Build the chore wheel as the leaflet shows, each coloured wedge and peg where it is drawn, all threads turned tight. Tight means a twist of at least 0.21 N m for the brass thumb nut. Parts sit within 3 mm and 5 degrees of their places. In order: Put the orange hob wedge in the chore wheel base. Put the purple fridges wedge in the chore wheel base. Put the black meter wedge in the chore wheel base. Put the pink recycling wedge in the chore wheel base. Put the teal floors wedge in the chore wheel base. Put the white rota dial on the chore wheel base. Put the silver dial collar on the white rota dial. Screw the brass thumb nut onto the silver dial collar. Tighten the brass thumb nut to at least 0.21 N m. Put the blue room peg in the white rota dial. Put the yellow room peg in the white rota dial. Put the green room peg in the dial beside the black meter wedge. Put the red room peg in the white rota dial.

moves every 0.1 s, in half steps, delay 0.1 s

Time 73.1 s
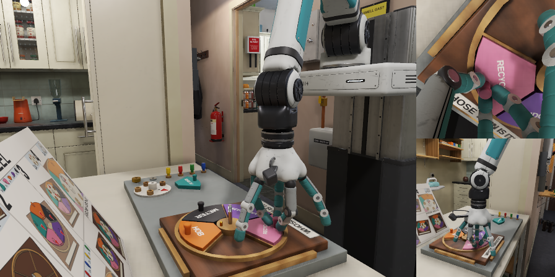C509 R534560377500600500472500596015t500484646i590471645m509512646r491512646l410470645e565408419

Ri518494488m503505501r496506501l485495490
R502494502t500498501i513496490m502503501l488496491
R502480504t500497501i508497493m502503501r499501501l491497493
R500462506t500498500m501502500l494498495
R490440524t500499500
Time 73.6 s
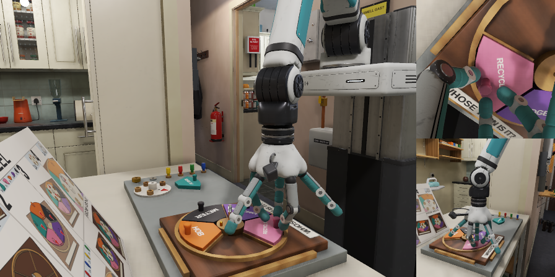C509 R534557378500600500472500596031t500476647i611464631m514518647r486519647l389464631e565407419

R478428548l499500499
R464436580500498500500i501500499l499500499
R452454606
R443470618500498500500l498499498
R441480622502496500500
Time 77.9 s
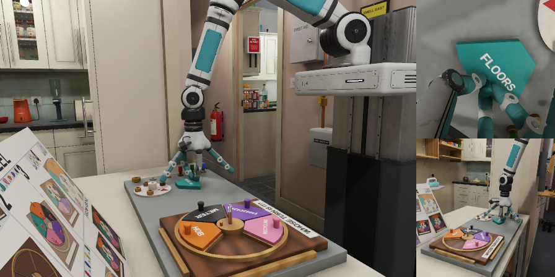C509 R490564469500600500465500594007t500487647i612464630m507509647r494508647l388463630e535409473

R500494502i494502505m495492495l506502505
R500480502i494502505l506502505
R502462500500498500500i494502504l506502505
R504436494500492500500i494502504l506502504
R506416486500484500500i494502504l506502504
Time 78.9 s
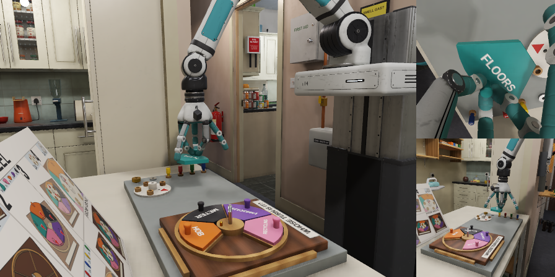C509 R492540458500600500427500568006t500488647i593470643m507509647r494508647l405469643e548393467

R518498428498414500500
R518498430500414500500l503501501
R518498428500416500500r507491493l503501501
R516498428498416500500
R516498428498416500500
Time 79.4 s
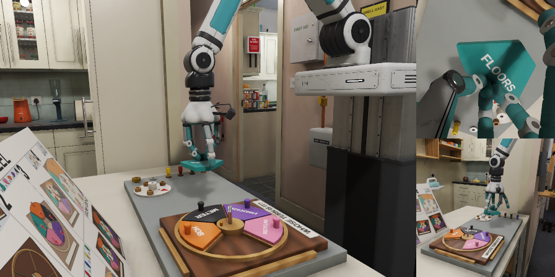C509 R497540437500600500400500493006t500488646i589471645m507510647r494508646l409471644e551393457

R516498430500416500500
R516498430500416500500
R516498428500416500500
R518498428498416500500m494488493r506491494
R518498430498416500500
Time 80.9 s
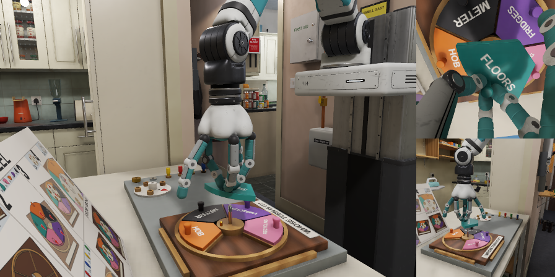C509 R510540376500600500581500441006t500488646i589471645m507509647r494508646l411471645e560404427

R516528436498420500500
R512548452498440500500
R508558470498462502500
R504550486500480502500
R504534496500492500500
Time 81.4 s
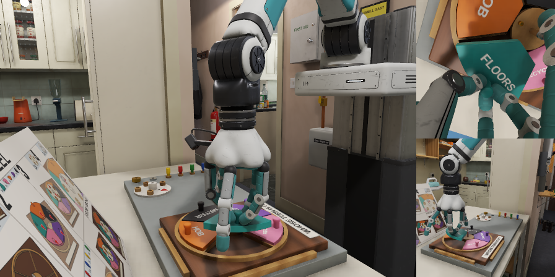C509 R514550360500600500600500500006t500488646i589471645m507509647r494508646l411471645e560416417

R502516502m494487492
R500504504
hold
hold
hold
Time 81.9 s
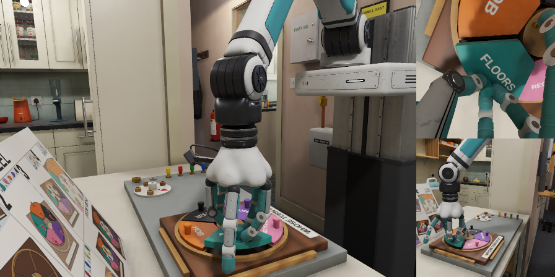C509 R514555359500600500600500504006t500488646i589471645m507509647r494508646l411471645e559420415

hold
hold
R502496504
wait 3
R502500502
R502504502
R502510502
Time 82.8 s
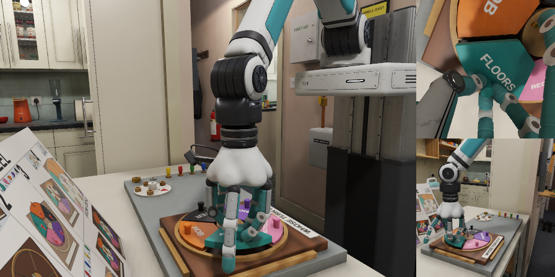C509 R514555359500600500600500504006t500488646i589471645m507509647r494508646l411471645e559420415

R502514502
R500514502
R500512502
R500508504
hold
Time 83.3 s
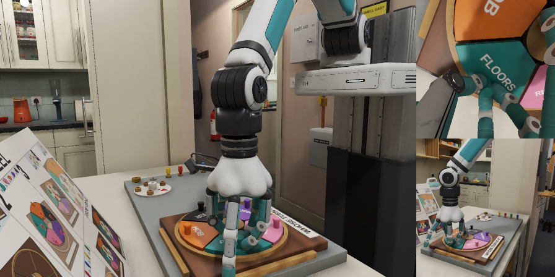C509 R514559359500600500600500504006t500488646i591470644m507509647r494508646l411471645e558422414

hold
R502500504t501510495i498501501m495490494r505494496
R502498502t500503498i499500500m498497498r502498498
Rt500499500i500501500m500501500r500501500
Ri500501500
Ri500500501m501501500r499501500
Rt500499500
Rt500497500m502502500r498502500
Rt500493500i506498496m505506500r496506500l492497496
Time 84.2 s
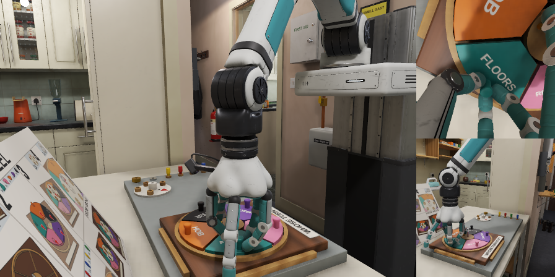C509 R514559359500600500600500504010t500486647i593469644m508511647r493510647l411471645e558423414

Rt500489499i513496491m507510499r494508500l485495491
Rt500489499i516495489m505507500l484495491
Rt500497500i513496491m500501500r499502500l485495490
R500484504t500500501i509498493m500501500r499502500l490497492
R500468504t500498500i504499496m502503500r497504500l494498495
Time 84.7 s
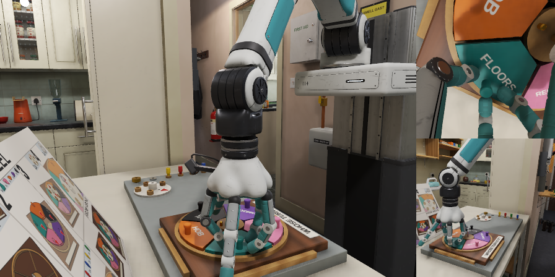C509 R514559359500600500600500504029t500475646i609464633m513518647r488517647l392465633e558423414

R492452520t500494500i503499497m505506500r495507500
R478442542500502500500t500493500m505507500r494508500l496499496
R460446570500508500500l498499498
R446460594500510500500t500498500i504499496
R440474606500510500500i503499497
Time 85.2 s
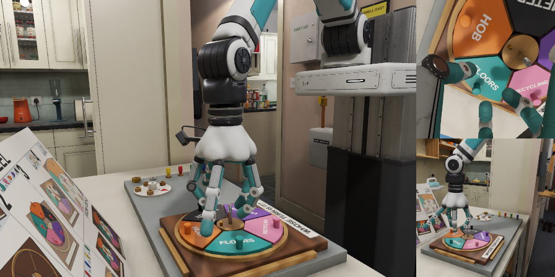C509 R507547370500600500600500500045t500469647i610464631m518524646r482525646l387463629e558412421

R438482608500512500500i503499497
R438488608500512500500
R437492610502510500500
R437494610502510500500
R437498610500512500500
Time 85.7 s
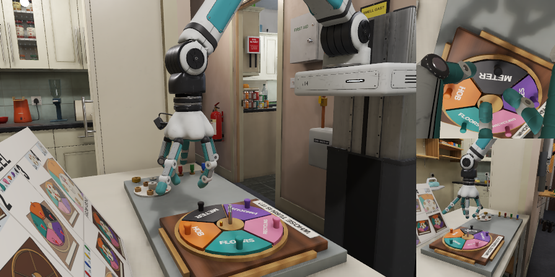C509 R490543400500600500599500490046t500469647i611464631m518525646r482525646l387463629e549406437

R437500610500512502500
R437502610502512502500
R437506610502512500500
R437510610500512500500
R440518606500510500500
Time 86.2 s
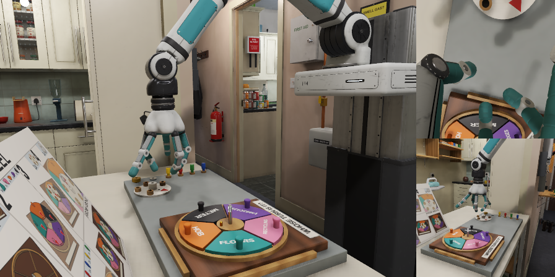C509 R472544430500600499598499478046t500469647i611464630m518525646r482525646l387463629e540408452

R444524600502510502500
R454532584502508502500
R464538564500506502500
R478538538500504502500
R492532518
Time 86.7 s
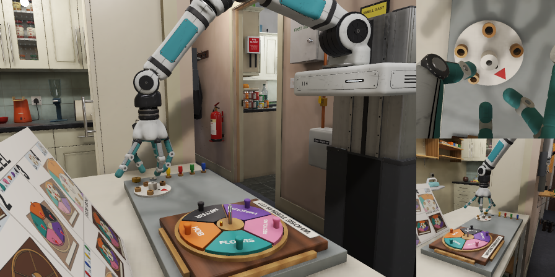C509 R458553452500600499596499471046t500469647i611464630m518525646r482525646l387463629e531418464

R498518506
hold
R502498500
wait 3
R502498500
hold
R502498500
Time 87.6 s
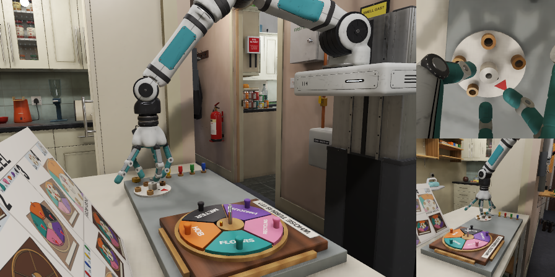C509 R458557453500600500596500470046t500469647i611464630m518525646r482525646l387463629e529422465

hold
R502498500
hold
R502500504t500503500i501500499m499498500r501498500
R502502510t500505500m497496500r503496500
R504506512
R502516508t500505500i502499498m497496500r503496500
R502526502t500505500m497496500r503496500
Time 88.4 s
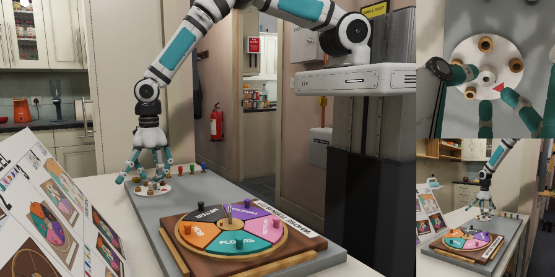C509 R458558455500600500596500470038t500473647i610464632m516522646r484522646l387463629e529422466

R502530500t500505500m497496500r503496500
R500524500t500505500m497496500r503496500
R502514502t500505500m497496500r503496500
Rt500505500m497496500r503496500
Rt500505500m497496500r503496500
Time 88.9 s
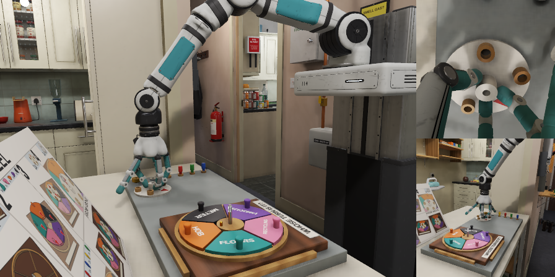C509 R458565455500600500596500470025t500481647i612464630m512517647r488517647l387463629e527427466

Rt500500499m500500499r503496500
Rt500505497m497496498r502497498
Rt500510494i498501502m495493495r505493495l503501503
Rt500513493i495502505m494491495r505492494l507502506
Rt500512494i492503507l507503506
R502490500500502500500i493502506l507502506
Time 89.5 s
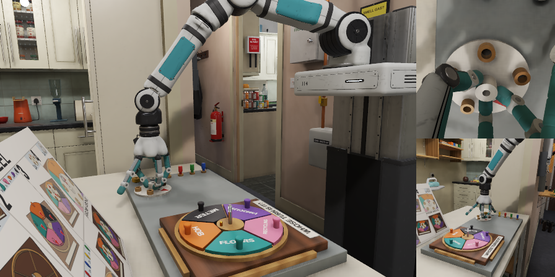C509 R458565455500600500596500470021t500482646i609465633m511515646r489515646l391464633e527427466

R502474500i493502505l506502505
R506454494500506500500l506502505
R518432480500520500500
R532422460500538500500i495502503
R548432438500560500500t500512493i494502504m495490494r506492495
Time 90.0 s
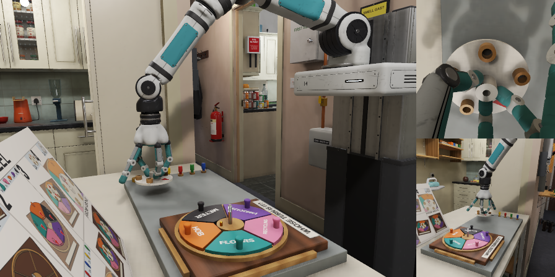C509 R460553452499600500591500459021t500482646i600467639m511516646r489515646l399467640e530419465

R558448422500576498500t500513493m495489494
R562464414500582498500i495501503
R564476414500584498500i498501501
R564486418498582498500
R562490420498580500500
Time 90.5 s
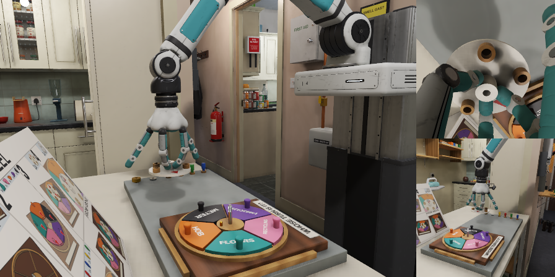C509 R477542429500600500541500409020t500482646i594469644m511515646r490515646l400468640e541405454

R562494420500580500500i499500500
R562498420500580498500
R560500420498580498500i498501501
R560500420498580500500i497501501r505491494
R560500420498580500500
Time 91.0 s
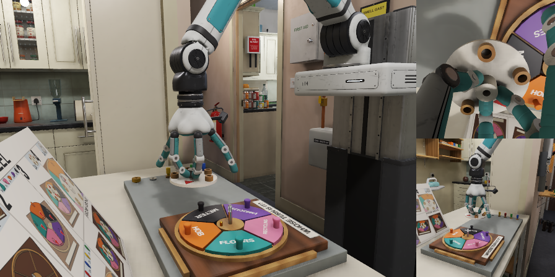C509 R494542407500600500466500406020t500482646i592470644m511515646r490515646l400468640e549402443

R562502420498582500500
R558504424500576498500
R550506434500566498500
R540508450498552500500
R528512468498536500500i499500500r504492496
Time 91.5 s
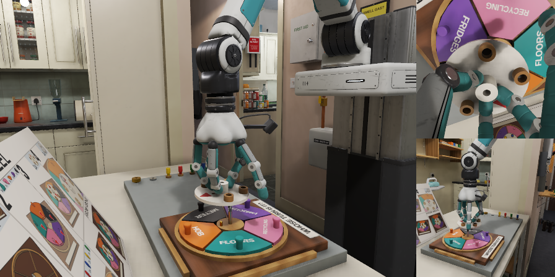C509 R509544386500600501414500450020t500482646i590471645m511515646r490514645l400468640e557403431

R516510484498522500500
R506504494
hold
hold
hold
hold
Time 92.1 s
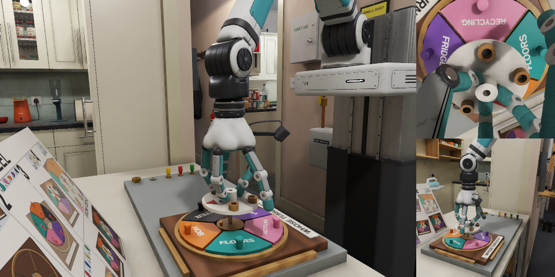C509 R512546382500600500408500462020t500482646i589471645m511515646r489515646l400468640e558404428

hold
R500498506
hold
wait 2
R502500502500496500500m496489494
R502504502500494500500
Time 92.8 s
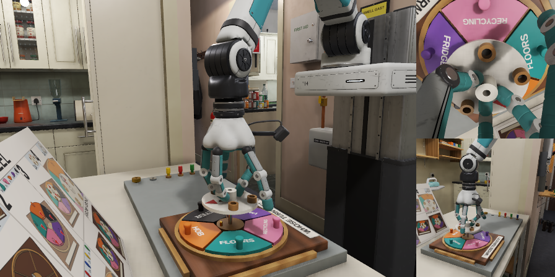C509 R512546382500600500408500462020t500482646i589471645m511515646r489515646l400468640e558404428

R502510502
R502516502
R502524502
R500530502
R500526502
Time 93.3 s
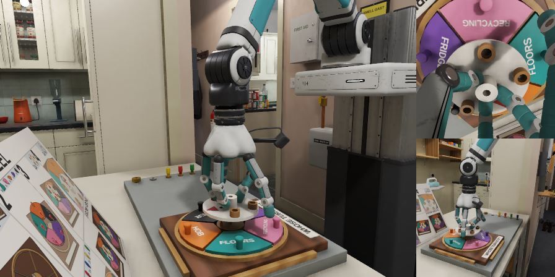C509 R512550382500600500409500459021t500482646i589471645m511515646r489515646l400468640e557407427

R502522502
R502514502
R502512502
R502508502
R502506502
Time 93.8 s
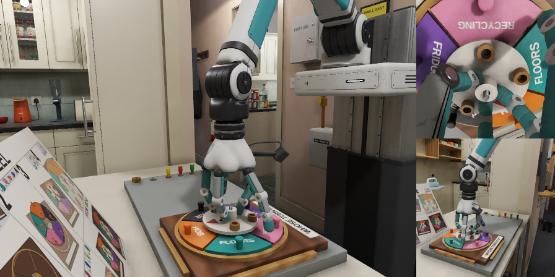C509 R512556382500600500409500459021t500482646i589471645m511515646r489515646l400468640e555411425

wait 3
Rt500507497m498494498r502495498
Rt500499500m500499500r500499500
Rm501500500r500501500
Rm501500500r500501500
Rt500500499m501501499r500501499
Rt500499499i502499499r499501499l499500499
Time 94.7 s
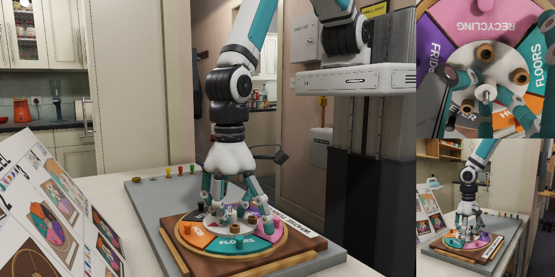C509 R512557382500600500409500459024t500480647i589471645m512516647r488516647l400468640e555412424

Rt500494500i504499498m503504500r497504500l498499498
R500498504t500492500i514496493m504505500r495506500l495498496
Rt500494501i515496492r497504501l488496491
Ri516495489
R500492502i512496491l492498494
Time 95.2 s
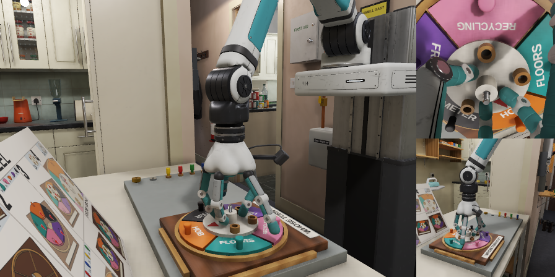C509 R512557382500600500409500459037t500473647i602467638m515521646r484521646l397466637e555412424

R500482502i508497493
R502468502i505498496l496499497
R502458502l496498496
R502458502i503499497
R500466502i502499498l497499497
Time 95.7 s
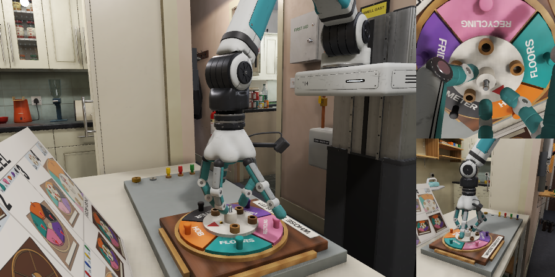C509 R512550382500600500409500459038t500473647i611464631m516522646r484522647l390464632e557408426

R500478502
Rl497499497
Rl497499497
hold
R502498504
Rt500497501m502503502r498503501
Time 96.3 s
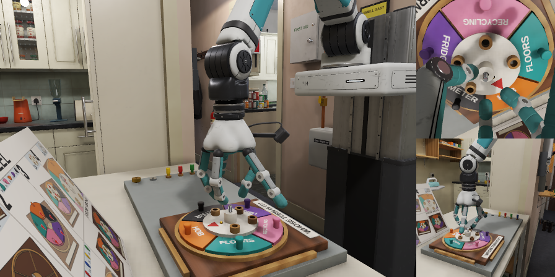C509 R512547382500600500409500459038t500473647i613463629m516522646r484522647l389464631e558405428

Rt500482505m511515506r489515505
Rt500460505m524533505r476533505
Rt500447500m531543500r471540500
Rt500456495m527538495r472538495
Rt500473494
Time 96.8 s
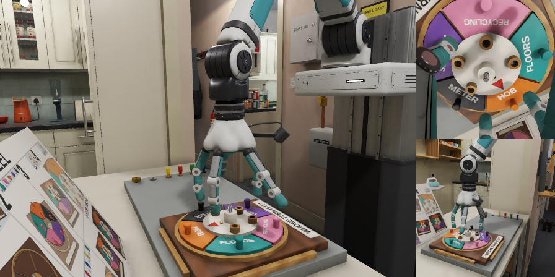C509 R512547382500600500409500459124t500428652i613463629m541556652r461554652l389464631e558405428

Rm508511496
hold
hold
R496498512500496500500t500510500m499498500r501498500
R488498522500490500500t500514500m497495500r504495500
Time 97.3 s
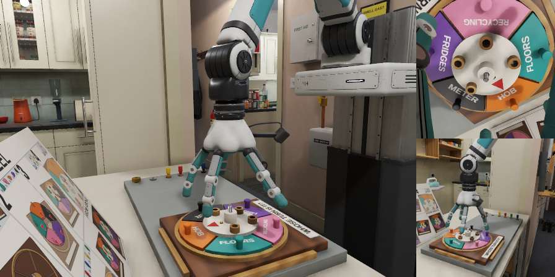C509 R512547382500600500409500459158t500410647i613463629m553573647r447572647l389464631e558405428

R480498536500486500500m495492500r505493500
R474498548500480500500t500508499m494492499r506492499
R466496564500474500500t500505499m494492499r506492499
R460496574500468500500t500504500m494492500r506491500
R456498582500466500500t500504500m494491500r506491500
